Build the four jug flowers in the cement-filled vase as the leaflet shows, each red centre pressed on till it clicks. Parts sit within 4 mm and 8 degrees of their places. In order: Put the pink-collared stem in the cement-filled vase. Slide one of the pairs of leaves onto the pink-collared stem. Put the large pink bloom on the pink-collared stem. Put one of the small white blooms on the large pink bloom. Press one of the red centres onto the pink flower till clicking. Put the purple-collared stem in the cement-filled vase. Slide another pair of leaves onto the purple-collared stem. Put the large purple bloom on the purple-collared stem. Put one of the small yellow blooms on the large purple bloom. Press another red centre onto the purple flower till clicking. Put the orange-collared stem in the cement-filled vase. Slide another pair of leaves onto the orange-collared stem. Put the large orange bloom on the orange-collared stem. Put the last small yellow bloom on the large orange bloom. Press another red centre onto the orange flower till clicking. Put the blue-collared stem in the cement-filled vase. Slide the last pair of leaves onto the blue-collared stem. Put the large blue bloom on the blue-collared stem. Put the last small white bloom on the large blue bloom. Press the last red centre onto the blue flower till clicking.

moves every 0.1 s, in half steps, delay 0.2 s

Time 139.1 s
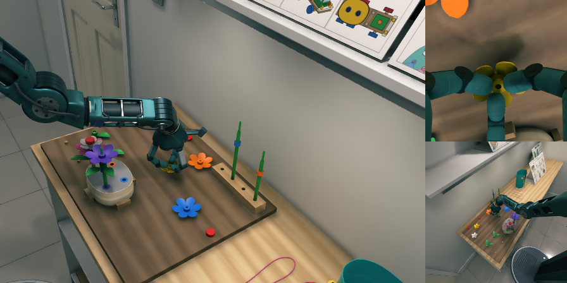C537 R481698474500600499470499405012t500487635i515509636m488507636e417620436

R500464500e499462498
R500462500e500458500
R499472498e500468500
hold
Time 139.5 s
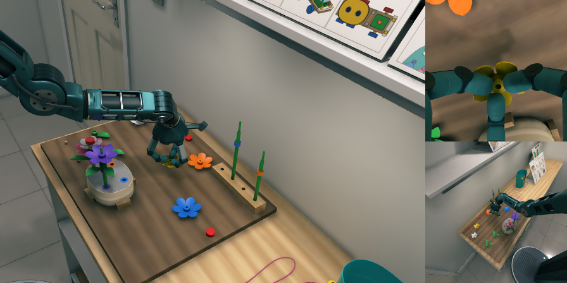C537 R481693474500600499470499405012t500487635i515509636m488507636e417615436

hold
R501500502
hold
hold
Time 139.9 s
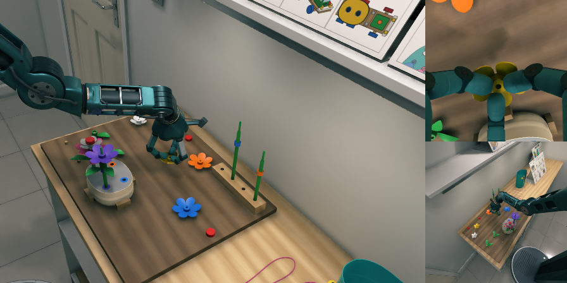C537 R481690474500600499470499405012t500487635i515509636m488507636e417611436

R499480498
R495460496
R484438489500504500500
R474424482500508500500t500505497i491496494m509494493
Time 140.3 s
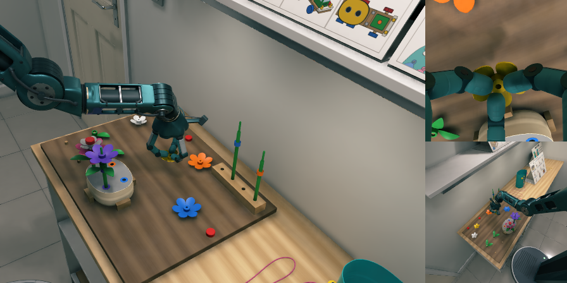C537 R481688474500600499470499405012t500487635i515509636m488507636e416612436

R461428472500516500500t500506496i490495493m510494492
R451438465501526502500t500507495i489494492m511493491
R445450461500532503500i489494492m511493491
R447460463500534503500i489494492m511493491
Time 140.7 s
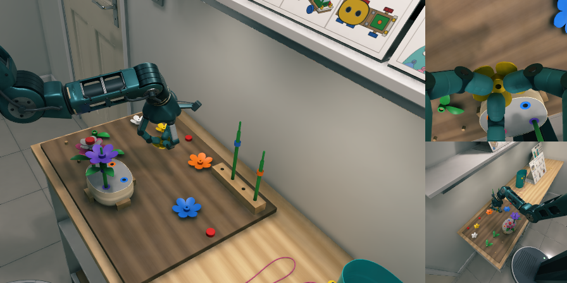C537 R475672469501600500462500408012t500487635i515509636m488507636e407618432

R447466463500532503500i489494492m511493491
R445466461500532503500i489494492m511493491
R444466459498534501500
R444466459498534501500
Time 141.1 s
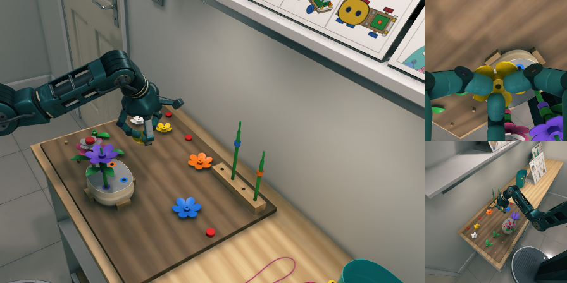C537 R463663461500600501441500419012t500487635i515509636m488507636e394624427

R445466461500532503500
R445466461500530503500
R444466459498528501500
R444466459498524501500
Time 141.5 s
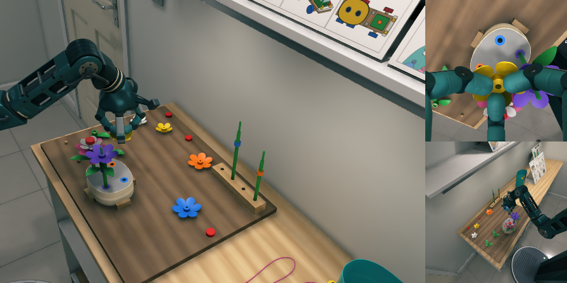C537 R451655452499600501423500437012t500487635i515509636m488507636e383627423

R455472467498514501500
R469482479498506501500
R486492491
R498498497
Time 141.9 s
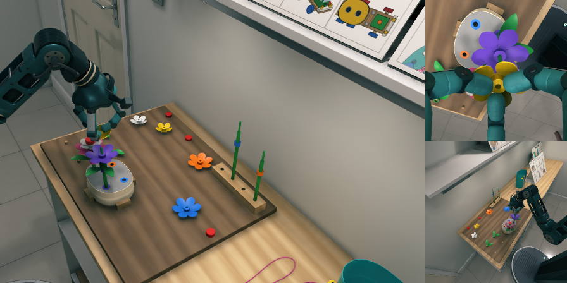C537 R440649444500600501414500448012t500487635i515509636m488507636e374628420

hold
hold
R507516500501502502500
R513532500501504502500
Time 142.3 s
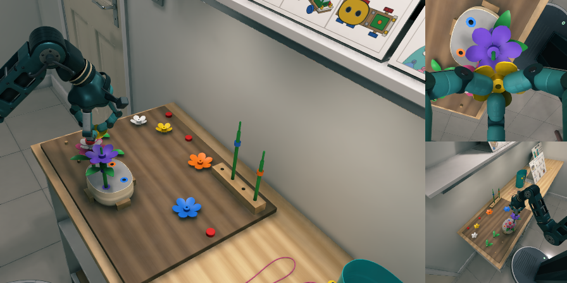C537 R439648443499600501414500449012t500487635i515509636m488507636e372628419

R511536502501504502500
R507530502t500507496i489495493m511492491
R503518500500502500500
hold
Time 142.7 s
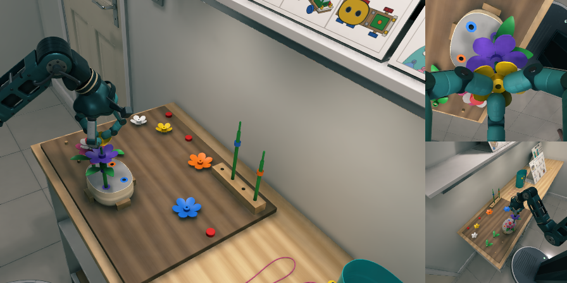C537 R441654444498600502413499451012t500487635i515509636m488507636e372628419

Ri489495492m511492490
hold
hold
R500504500
R501508502499500498500
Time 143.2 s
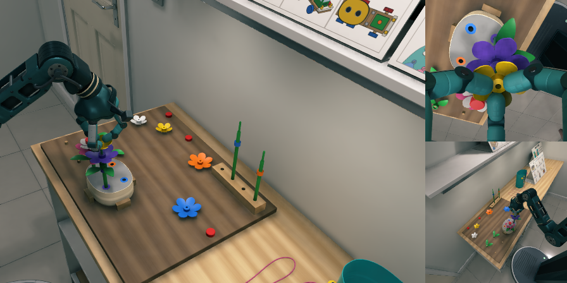C537 R441656444498600501413499451012t500487636i515508636m488507636e371628419

R501510502i489495492m511492490
R500510500i489495492m511492490
R499510498i489495492m511492490
R500510500i489495493m511492490
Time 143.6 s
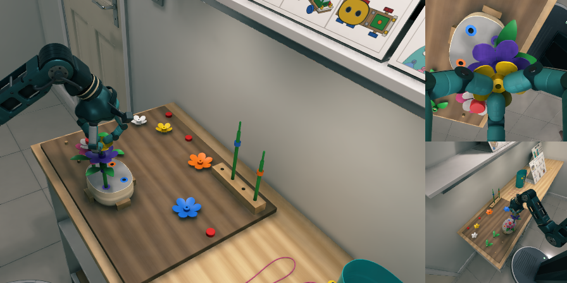C537 R441657444498600501413499451012t500487636i515509636m488507636e370628419

R500510500i489495493m511492490
R500510500i489495493m511492490
R500510500i489495493m511492490
R500510500i489495493m511492490
